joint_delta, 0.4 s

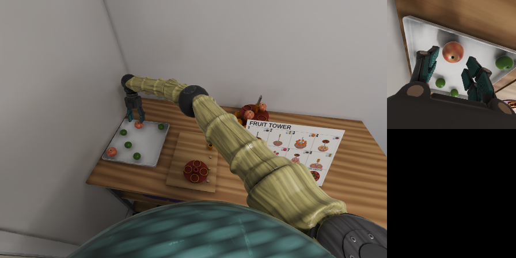R joints 81 -7 74 33 111 82 60, 894 174 81, -24 9 -97, -37 -93 1, 60. Torso joints 772. Base. Head -13 50. Camera 126 -17 817, 63 -14 -76, -22 -98 0

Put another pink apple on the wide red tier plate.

R471479495451494490474500 B500500500
